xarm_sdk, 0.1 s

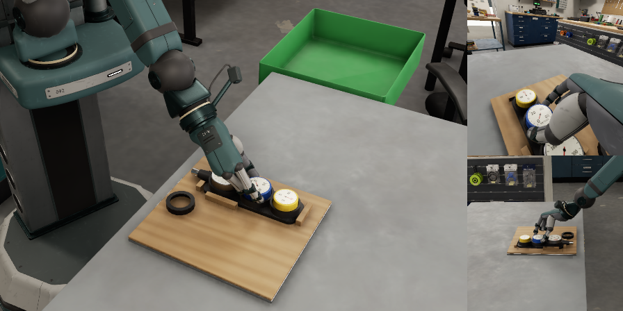R 674 106 46, 28 49 -83, 86 -50 0, 28, tips 15 17 124, 15 75 125, 7 45 63. Camera 1266 -374 726, -63 46 -63, 59 81 0
arm.set_servo_cartesian([673.8, 106.3, 46.4, 179.8, -34.3, 60.0])
arm.set_gripper_position(246)
arm.move_thumb(15.3, 17.0, 124.4)
arm.move_index(15.1, 74.9, 125.5)
arm.move_middle(6.7, 44.6, 63.1)

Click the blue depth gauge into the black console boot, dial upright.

arm.set_servo_cartesian([674.1, 106.5, 46.2, 179.8, -34.3, 59.8])
arm.set_gripper_position(277)
arm.move_thumb(15.3, 13.0, 124.4)
arm.move_index(15.1, 76.9, 125.5)
arm.move_middle(6.6, 44.6, 63.6)
